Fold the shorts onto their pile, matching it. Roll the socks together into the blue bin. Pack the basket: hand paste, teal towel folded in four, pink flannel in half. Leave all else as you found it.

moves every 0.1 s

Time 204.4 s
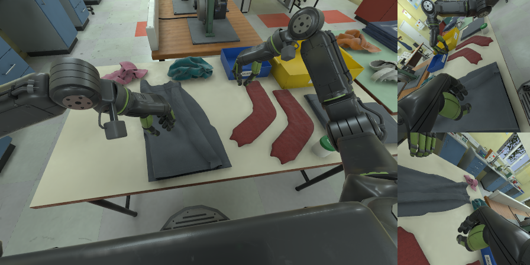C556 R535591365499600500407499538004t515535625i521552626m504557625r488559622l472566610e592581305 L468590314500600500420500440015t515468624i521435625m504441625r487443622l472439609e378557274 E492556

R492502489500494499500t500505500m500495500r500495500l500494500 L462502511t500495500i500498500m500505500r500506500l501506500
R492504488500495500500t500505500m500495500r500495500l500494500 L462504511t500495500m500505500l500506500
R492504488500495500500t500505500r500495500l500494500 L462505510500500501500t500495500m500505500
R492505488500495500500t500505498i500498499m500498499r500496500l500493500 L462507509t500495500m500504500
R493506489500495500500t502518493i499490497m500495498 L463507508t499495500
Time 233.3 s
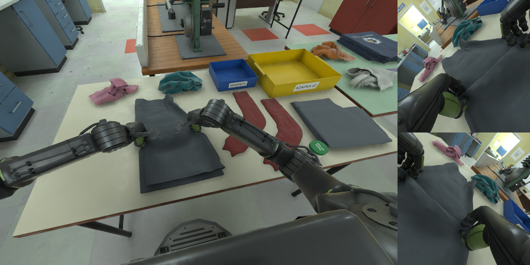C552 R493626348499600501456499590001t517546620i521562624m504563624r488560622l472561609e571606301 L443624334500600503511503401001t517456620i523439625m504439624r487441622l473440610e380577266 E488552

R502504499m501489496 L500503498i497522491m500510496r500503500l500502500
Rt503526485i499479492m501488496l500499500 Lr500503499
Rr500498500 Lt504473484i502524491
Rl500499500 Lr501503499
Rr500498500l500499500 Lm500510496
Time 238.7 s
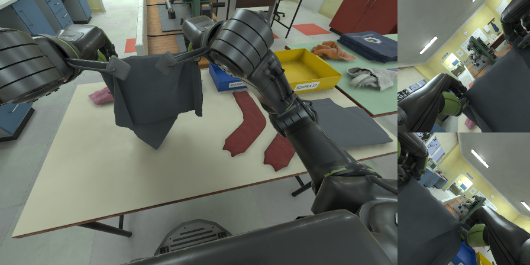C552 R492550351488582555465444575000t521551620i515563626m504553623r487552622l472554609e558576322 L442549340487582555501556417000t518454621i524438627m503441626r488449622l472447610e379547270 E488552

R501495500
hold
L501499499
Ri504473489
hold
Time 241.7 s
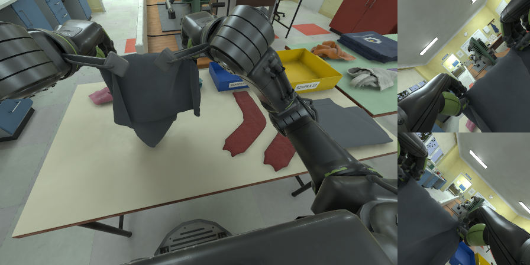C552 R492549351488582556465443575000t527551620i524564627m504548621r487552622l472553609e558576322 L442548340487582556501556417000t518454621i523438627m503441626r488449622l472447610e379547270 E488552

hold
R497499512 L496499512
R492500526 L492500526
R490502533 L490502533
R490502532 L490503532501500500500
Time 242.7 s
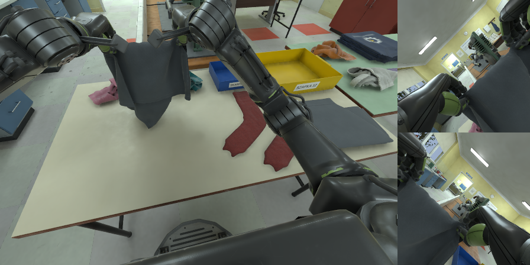C552 R483553378488582556465444575000t527551620i524564627m504548621r487552622l472553609e555576322 L433552367488582556501556417000t518454621i523438627m503441626r488449622l472447610e382551274 E488552

R492507521 L492507522
R493508518e497499500 L493508519
R493509515 L493508515
R494509512 L494509511
R494511508 L495510508
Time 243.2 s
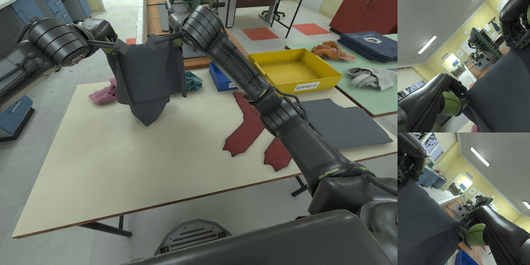C552 R478559387488582556465444575000t527551620i524564627m504548621r487552622l472553609e552577322 L429557376488582556501557418000t518454621i523438627m503441626r488449622l472447610e383554275 E488552

R495511503500500500500 L496510503
R497512499 L496511499500500500500
R497514494499500500500 L497513494499500500500
R498516490498500500500 L497516490
R499518486498500500500 L498519485498499500500
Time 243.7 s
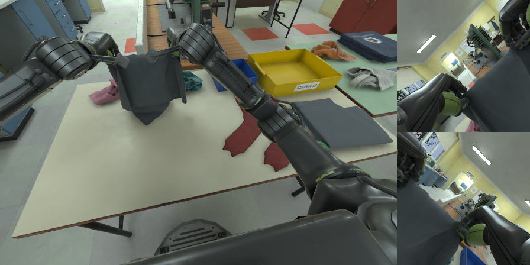C552 R476567385488583554465445576000t527551620i524564627m504548621r487552622l472553609e552581320 L426566374488583555501555417000t518454621i523438627m503441626r488449622l472447610e382559273 E488552

R499522483498500500500 L499521482498500499500
R500523480498500499500 L500522479498500499500
R500524477498500499500 L501524477498500500500e491507486
R500525475498500500500 L501525475498500500500
R501526475498500500500 L501525474498500500500
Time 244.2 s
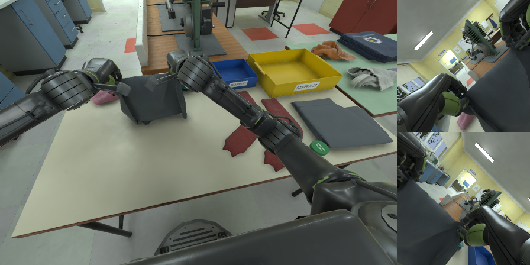C552 R476581373488585551465448578000t527551620i524564627m504548621r487552622l472553609e554591316 L426579362488585552502552415000t518454621i523438627m503441626r488449622l472447610e377563265 E488552

R502525475498500499500e508515490 L501524475498500500500
R502524476498500499500 L502524476498500499500
R502523477498500499500 L502523477497500499500
R502522479497500500500 L502521479497500500500
R503521480497500500500 L503520480498500500500
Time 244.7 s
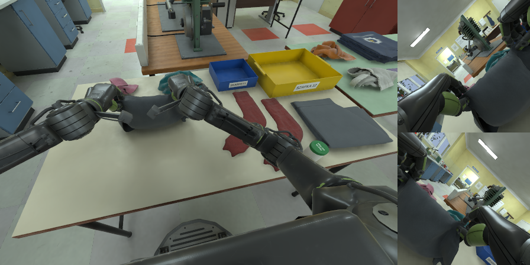C552 R477594361489587548464452580000t527551620i524564627m504548621r487552622l472553609e558599310 L427593350489587548502549413000t518454621i523438627m503441626r488449622l472447610e373569257 E488552

R503521480498500499500 L503521479498500500500
R502520480498500499500 L503521479497500499500
R502521480497500499500 L502520480497500499500
R503520480 L503519480497500500500
R503519480498500500500e507509489 L503519480498500500500e497503490
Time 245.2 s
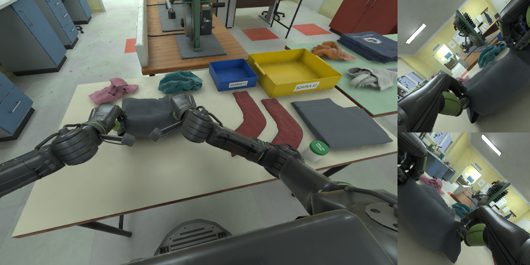C552 R478606350490589544464455582000t527551620i524564627m504548621r487552622l472553609e560606304 L428604339490589544503545411000t518454621i523438627m503441626r488449622l472447610e372573250 E488552

R503518481498500500500e507508490 L504518480498500500500
R503517481497500500500 L504517480498500500500
R504516480 L504516480498500499500
R504515480498500499500 L504514480497500499500
R504513481498500499500 L504512481
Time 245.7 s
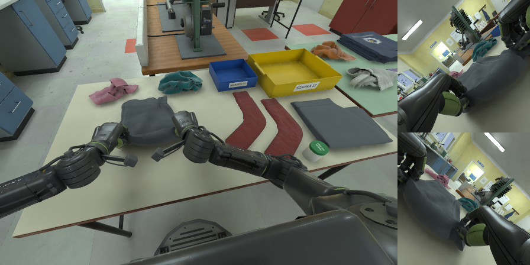C552 R479615340491591540463459584000t527551620i524564627m504548621r487552622l472553609e563611298 L429614329491591541503541409000t518454621i523438627m503441626r488449622l472447610e370575245 E488552

R505511481498500499500 L504511481498500500500
R505510481498500500500 L505510481498500500500
R505509481498500500500 L506508481498500500500
R505507481498500499500e504504493 L505507480497500499500
R504506482498500499500e503503495 L505506481
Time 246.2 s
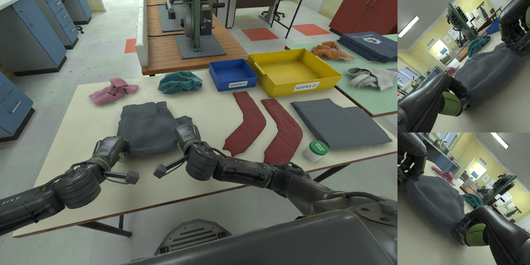C552 R482620330492592537463462585000t527551620i524564627m504548621r487552622l472553609e565615293 L432619319492592537504538407000t518454621i523438627m503441626r488449622l472447610e370577240 E488552

R503503489498500500500 L503503489499500500500
hold
R501499500
hold
hold
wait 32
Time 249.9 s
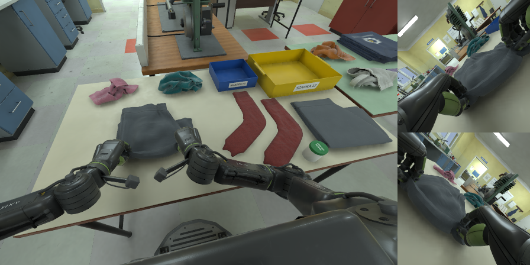C552 R482621328492593536463464585000t527551620i524564627m504548621r487552622l472553609e566615292 L432620317492593537504537407000t518454621i523438627m503441626r488449622l472447610e370577239 E488552

Rt494523486i495473489m500499500r500501500l500501500 Lt502473484i496525489m501511494r500499500l500499500
Rt491505496i496485494m500507502r500507500l499507501 Lt499490495i497513495m501504497r499492500l500494500
Rt488484503i496498497m500516503r500514500l500514500 Lt497512502i497499498m501495499r500486500l500488500
Rt491476504i492505498m500516503r500511500l500511500 Lt495519503i495493499m501492500r500489500l500485500
Rt493473505i496505499m500516503r500509500l500507500 Lt497521503i497492499m500491500r500490500
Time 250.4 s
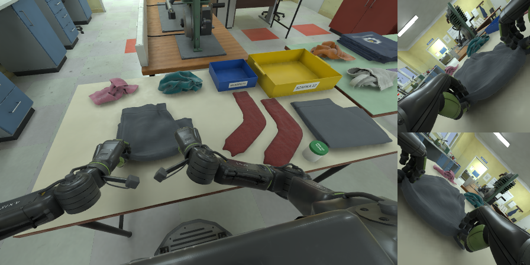C552 R482621328492593536463464585014t517535623i522564625m504563624r487564622l472565609e566615292 L432620317492593537504537407016t516467624i522436625m504436625r487437622l472434610e370577239 E488552

Rt497483503m500508502r500505500l501505500 Lm500494500r500494500
Rt499495501m500503501 Lt500504500i499498500m500498500
Rt500501500m500499500
Ri501500500 Lm500501500
Lt500499500
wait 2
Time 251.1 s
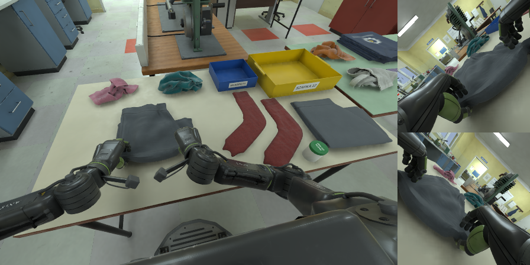C552 R482621328492593536463464585026t515526624i521567625m504568625r487568622l473570609e566615292 L432620317492593537504537407027t515474624i521432625m504432625r487432622l472430610e370577239 E488552

R502486496t500494500i500507500m500507500r500507500l500507500 L502487495t500506500i500493500m500493500r500493500l500493500
R503475494501500500500 L502479493
R503480496t500494500 L502484496t500506500
R502493498 L501494499
hold
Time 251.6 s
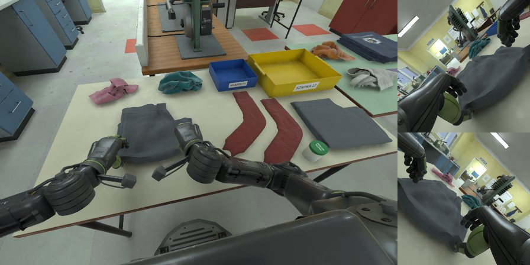C552 R483614327492593537463463585040t515519624i521574625m504574625r487574622l472576609e563614294 L432614316492593537503537407040t515480624i521426625m504426625r487425622l472424610e369575239 E488552

hold
hold
hold
R504488509495498499500t500495500i500505500m500505500r500505500l500506500 L500489507495504501500t500502500i500498500m500498500r500498500l501497500
R507477519491496497500 L499479515490507501500
R511473525489494496500 L498476521488509500500e497474515
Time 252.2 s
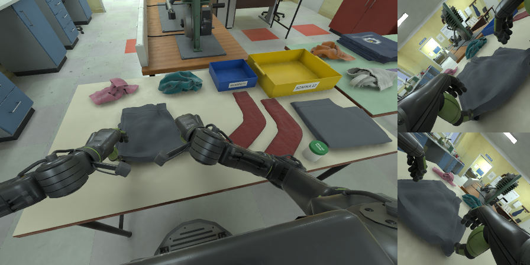C552 R484608332494596528458472586048t514515625i521578625m504579625r487579622l472582610e562611298 L432609320493596528497528404043t515482624i521424625m504424625r487423622l473421610e368572242 E488552

R513477526489492496500 L500480524488511500500e500478518
R516480527491488496500 L502484528490513501500
R518484527494485497500 L504488531493514501500
R520485528495483497500 L506491535494515500500
R521487528495482497500 L508492538494516500500
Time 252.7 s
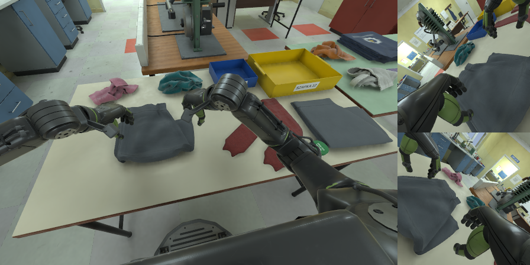C552 R493599347496599513436488576049t514515624i521579625m504579625r487579622l472582609e569600307 L433602336498599513472512405044t515482624i521424625m504424625r487423622l473421610e370564253 E488552

R523488528495483498500 L511493542494516500500
R524490528495484498500 L513495543495515500500
R525492527495484498500 L515496544495515501500
R525493526496484498500 L515497545495514501500
R524495523496485498500 L515498544496512501500
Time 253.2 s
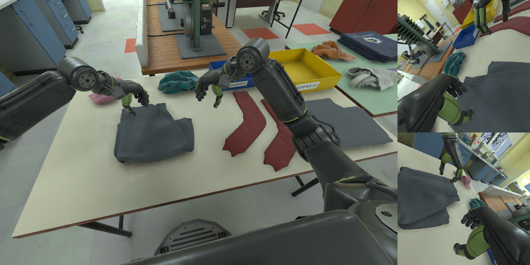C552 R506595361498600502416497554049t514515624i521579625m504579625r487579622l472582609e577590311 L441600360500600502446502416044t515482624i521424625m504424625r487423622l473421610e383562274 E488552

R522497520497487498500 L514499539497511500500
R514498512499493499500 L508499523498507500500
L502499507
hold
hold
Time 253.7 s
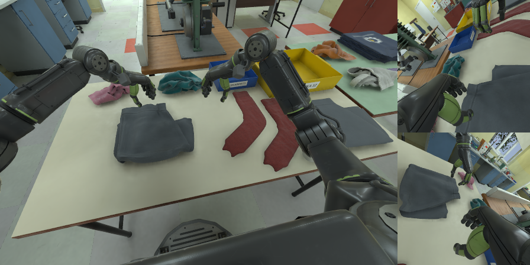C552 R511595366499600500411499546049t514515624i521579625m504579625r487579622l472582609e578587312 L444600368500600500439500421044t515482624i521424625m504424625r487423622l473421610e393562284 E488552

hold
hold
R499501499 L499500500
L498500500
hold
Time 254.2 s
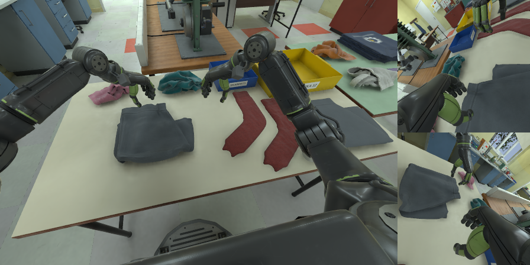C552 R510595366500600500411499546049t514515624i521579625m504579625r487579622l472582609e578587312 L443600368500600500439500421044t515482624i521424625m504424625r487423622l473421610e393562284 E488552

hold
hold
L506504506501504500500
L511509514501508500500
L513514518500509500500
L513516517500510500500
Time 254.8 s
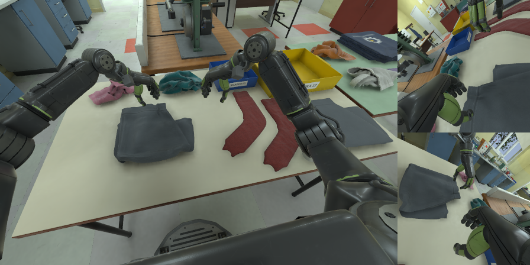C552 R510595366500600500411500546049t514515624i521579625m504579625r487579622l472582609e578587312 L447604374500600500432500427044t515482624i521424625m504424625r487423622l473421610e399564288 E488552

L511518513501511500500
L508520509501511500500
L504522505501508500500
L502522502501504500500
L501522500
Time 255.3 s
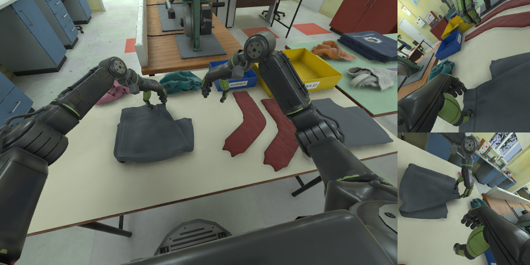C552 R510595365499600500411499546049t514515624i521579625m504579625r487579622l472582609e578587312 L450616379500600501421501438044t515482624i521424625m504424625r487423622l473421610e410569293 E488552

L500521499500500500500
L500512499
hold
L500500499
hold
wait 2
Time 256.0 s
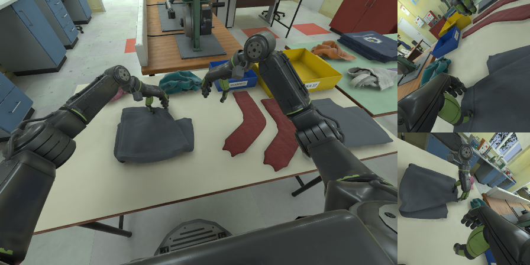C552 R510595366499600500411499546049t514515624i521579625m504579625r487579622l472582609e578587312 L451622379500600501421501438044t515483624i521424625m504424625r487423622l473421610e412572293 E488552

L500500499
L500501499
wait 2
Lt501499500
L499501498
hold
L499501499
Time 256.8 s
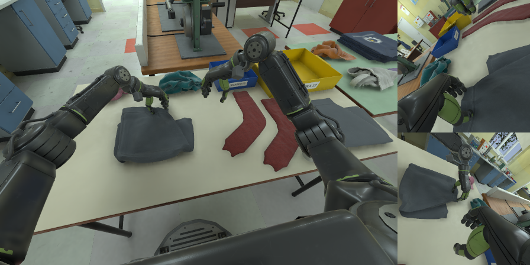C552 R510595366499600500411499546049t514515624i521579625m504579625r487579622l472582609e578587312 L451622379500600501421501438044t515483624i521424625m504424625r487423622l473421610e412572293 E488552

hold
L500501499
hold
hold
L500497497498502502500
L499495494496503504500
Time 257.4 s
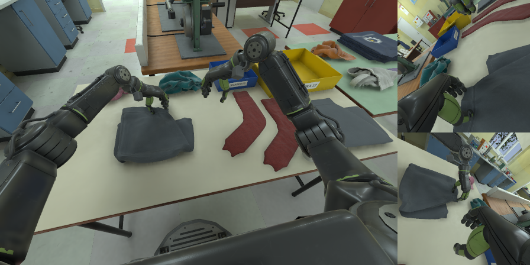C552 R510595366500600500411499546049t514515624i521579625m504579625r487579622l472582609e578587312 L451622379499600500420499439044t515483624i521424625m504424625r487423622l473421610e413571294 E488552

L499497493496503505500
L500499493496502505500
L501502494497502504500
L500505494497502504500
hold
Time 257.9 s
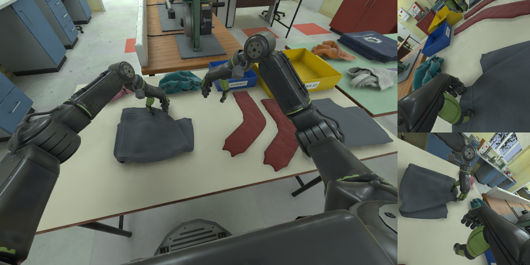C552 R510595365499600500411499546049t514515624i521579625m504579625r487579622l472582609e578587312 L450622376490599493418488444043t515482624i521424625m504424625r487423622l473421610e416569296 E488552

L500501497t500501500
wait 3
Lt501501500
hold
Lt501502500
hold
L499502498
Lt501501501
hold
Lr500504500l500504500
Lt501487498i500506499m500504499r500506500l500507500
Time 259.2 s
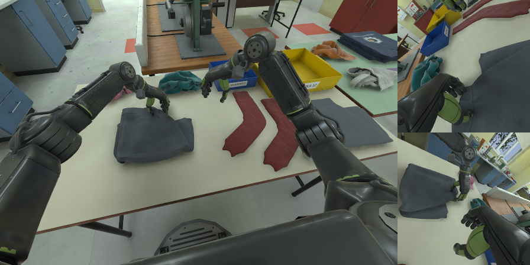C552 R510595366499600500411499546049t514515624i521579625m504579625r487579622l472582609e578587312 L450622376490599492418487444044t515482625i521424625m504424625r487425622l473423610e416569296 E488552

L499501498t502475494i500513498m500507498r500506500
Lt503470491i499516497m500509498r500504500
Lt502477492i499513497m500508498r500504500l500504500
L500500499t501491498i500507499m500506500r500506500l500506500
L500500499t499503502i500502500r500506500l500506500
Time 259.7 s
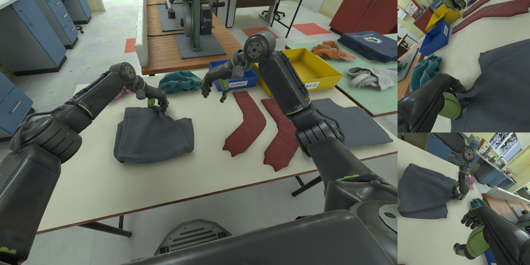C552 R510595365499600500411499546049t514515624i521579625m504579625r487579622l472582609e578587312 L450623376489599492418487444005t517457619i521438623m504435623r487433622l473432610e416569296 E488552

Lt499506503i500501501r500506500l500505500
L500501498t499507503m500501501r500505500l500504499
Lt499507503i500499501m500500501
Lt499506502r500503500l500503500
Lm500500501
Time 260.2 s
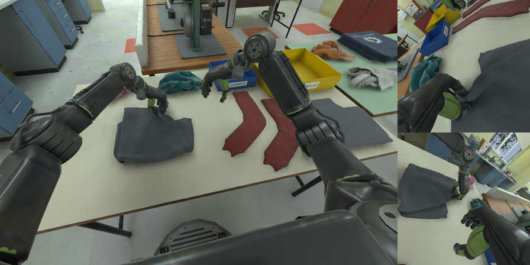C552 R510595366499600500411499546049t514515624i521579625m504579625r487579622l472582609e578587312 L451623376490599492418487444013t515465623i520439624m504436624r487439622l473437609e416569296 E488552

L499501498t500503501i501498501r500502500
Lt500504501i501497501m500499500r500499500l500499500
L499502498t500506501i500495501m500497500r500495500l500495500
Lt500508501i500493501m500496500r500492500l500492500
Li500493502m500496501
Lt500506501i500492502
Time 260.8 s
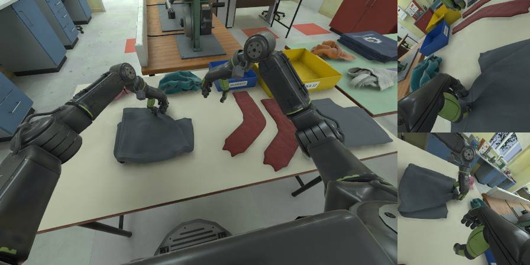C552 R510595366499600500411499546049t514515624i521579625m504579625r487579622l472582609e578587312 L450623376490599492418487444023t515473624i521437624m504433625r487432622l473430609e416570296 E488552

L499501499t500501501i500494502r500502500l500502500
Lt500492499i500499501m500501500r500505500l500505500
Lt501483496i500504499m500504499
Lt502478493i500508498m500506498r500504500l500504500
Lt502481493i500509497m500506498
